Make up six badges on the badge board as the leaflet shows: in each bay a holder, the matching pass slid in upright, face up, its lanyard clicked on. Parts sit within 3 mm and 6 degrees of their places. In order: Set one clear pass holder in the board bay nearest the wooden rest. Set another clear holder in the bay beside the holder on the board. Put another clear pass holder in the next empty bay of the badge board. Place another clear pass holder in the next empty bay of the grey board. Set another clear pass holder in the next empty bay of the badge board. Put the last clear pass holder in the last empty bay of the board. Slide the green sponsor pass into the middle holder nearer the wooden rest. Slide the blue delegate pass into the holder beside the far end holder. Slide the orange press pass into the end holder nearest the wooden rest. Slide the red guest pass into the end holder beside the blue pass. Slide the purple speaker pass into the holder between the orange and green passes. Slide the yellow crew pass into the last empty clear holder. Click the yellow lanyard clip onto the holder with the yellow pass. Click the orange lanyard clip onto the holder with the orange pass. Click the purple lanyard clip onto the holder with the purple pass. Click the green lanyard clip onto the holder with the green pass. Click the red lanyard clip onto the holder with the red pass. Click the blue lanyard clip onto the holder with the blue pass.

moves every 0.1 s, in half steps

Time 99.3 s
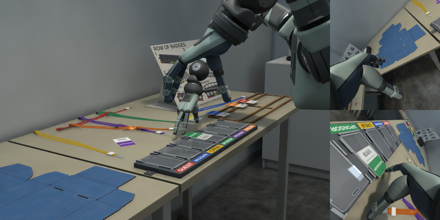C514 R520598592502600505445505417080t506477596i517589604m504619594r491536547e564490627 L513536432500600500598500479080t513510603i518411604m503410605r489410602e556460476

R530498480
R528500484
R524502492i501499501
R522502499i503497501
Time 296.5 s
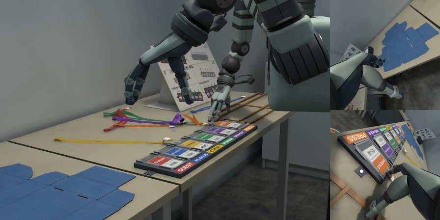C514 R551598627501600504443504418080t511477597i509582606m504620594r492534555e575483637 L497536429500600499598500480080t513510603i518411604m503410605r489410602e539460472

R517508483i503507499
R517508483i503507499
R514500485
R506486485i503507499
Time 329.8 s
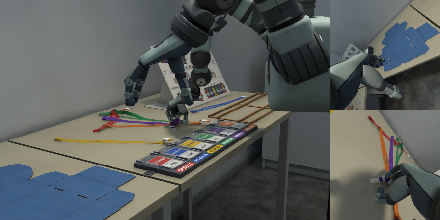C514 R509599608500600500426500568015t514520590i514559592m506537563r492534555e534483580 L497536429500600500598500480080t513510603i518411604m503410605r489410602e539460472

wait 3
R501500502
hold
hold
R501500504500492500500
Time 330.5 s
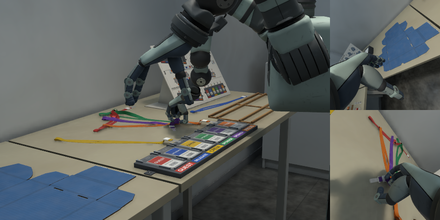C514 R509599609501600500426500567015t514520590i514559592m506537563r492534555e534483580 L497536429500600500598500480080t513510603i518411604m503410605r489410602e539460472

R500500507500482500500
R499500508498474501500
R497500510498470501500
R496500511500466500500
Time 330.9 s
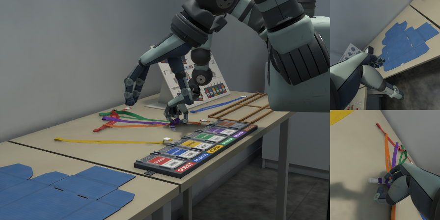C514 R508599610500600500414500551015t514520590i514559592m506537563r492534555e535482589 L497536429500600500598500480080t513510603i518411604m503410605r489410602e539460472

R497498512500466500500
R498498511498466501500
R497500510498466501500
R496500511500466500500
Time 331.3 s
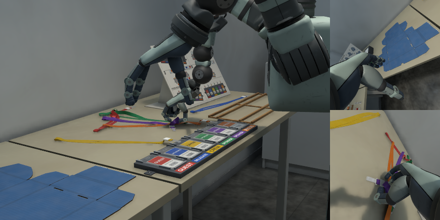C514 R507599613500600500404500529015t514520590i514559592m506537563r492534555e539482603 L497536429500600500598500480080t513510603i518411604m503410605r489410602e539460472

R496500511500464500500
R497498510498464501500
R497498510500466503500
R497498510501466502500
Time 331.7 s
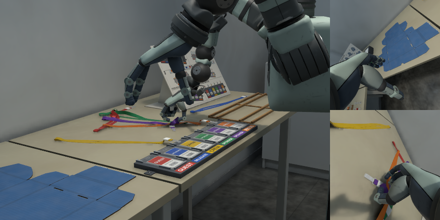C514 R506599615499600500400499504015t514520590i514559592m506537563r492534555e544483613 L497536429500600500598500480080t513510603i518411604m503410605r489410602e539460472

R497500510500466500500
R499500508500472500500
R499500506500480500500
R500500503500490500500
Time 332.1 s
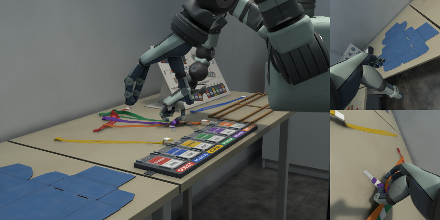C514 R505599616500600500401500486015t514520590i514559592m506537563r492534555e546485618 L497536429500600500598500480080t513510603i518411604m503410605r489410602e539460472

hold
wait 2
R503498500
R500504500
R497516500499500498500
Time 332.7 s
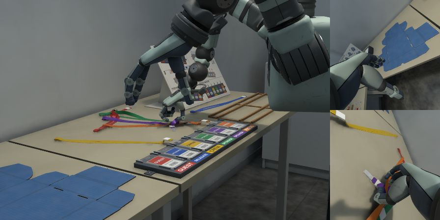C514 R505600616500600500401500485015t514520590i514559592m506537563r492534555e546486619 L497536429499600500598500480080t513510603i518411604m503410605r489410602e539460472

R496524498
R499522498
R503516500
R503510500
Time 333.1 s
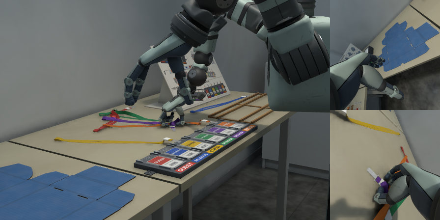C514 R504604616501600500401501485015t514520590i514559592m506537563r492534555e543490620 L497536429500600500598500480080t513510603i518411604m503410605r489410602e539460472

R502506499
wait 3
Ri500501500
hold
hold
Ri499501501
hold
hold
Rt500503500i500497500
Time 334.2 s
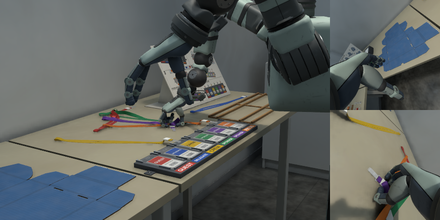C514 R504605616500600500401500485015t514520590i514559592m506537563r492534555e543490620 L497536429499600500598500480080t513510603i518411604m503410605r489410602e539460472

R502500499t501505500i501495500
hold
Ri500495500
Rt500502500i500495500
Ri500497500
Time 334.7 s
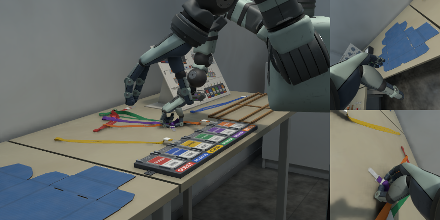C514 R504605616500600500401500485008t515524591i515553592m506537563r492534555e543490620 L497536429500600500598500480080t513510603i518411604m503410605r489410602e539460472

Rt500500499m500500499
Rt500503498i501495498m500500498r500500498
Rt500506497i501493497m500500497
Rr500500497
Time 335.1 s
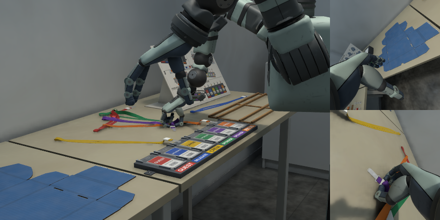C514 R504605616500600500401500485007t515525590i515552592m506537560r492534553e543490620 L497536429500600500598500480080t513510603i518411604m503410605r489410602e539460472

Ri501493497m500500497
Rr500500498
Rm500500497r500500498
Rr500500498
hold
R501498502t500506498m500500497r500500498
R501492502
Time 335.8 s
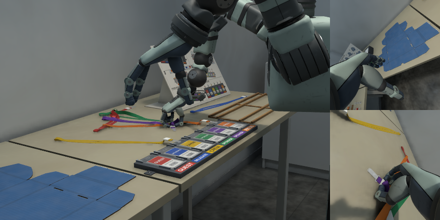C514 R504605616500600500401500485007t515525590i515552592m506537556r492534550e543490620 L497536429500600500598500480080t513510603i518411604m503410605r489410602e539460472

R504484499
R516474488500496500500t501507497m500501498r500501499
R527468480500492500500
R530472480500482500500
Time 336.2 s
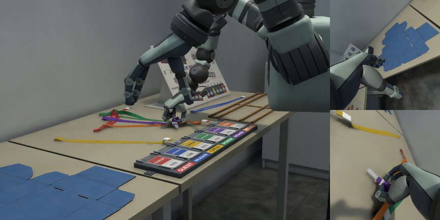C514 R507600614500600500402500483007t515525591i515552592m506538553r492534548e545486619 L497536429500600500598500480080t513510603i518411604m503410605r489410602e539460472

R525482484498470501500
R519492489498466501500r500501499
R516498491500464500500
R516498491500464500500
